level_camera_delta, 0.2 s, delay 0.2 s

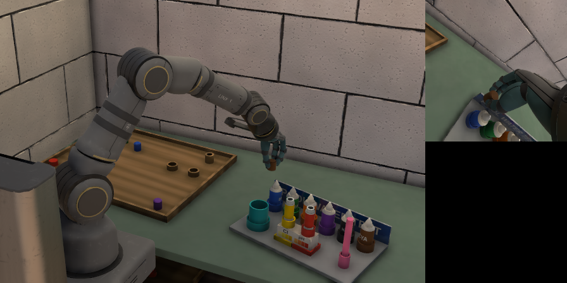R 167 701 1332, 0 100 1, 68 -1 73, 16, tips 13 26 104, 20 54 106, 5 54 105. Base. Camera 1692, 1 44 90, 100 -2 0

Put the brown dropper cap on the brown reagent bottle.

R583484418500525500485t501511497i499495498m500494498 B500500500
